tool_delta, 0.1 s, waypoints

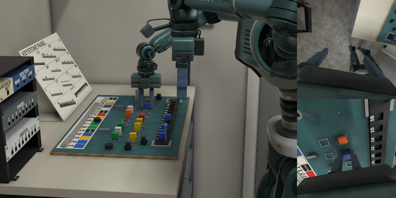R -17 571 1777, 0 100 0, 99 0 -13, 24. L 77 306 1084, 0 100 0, 14 0 99, 110. Base. Camera 1487, -1 30 96, 100 2 0

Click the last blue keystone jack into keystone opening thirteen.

R500500500501500501477 B500500500
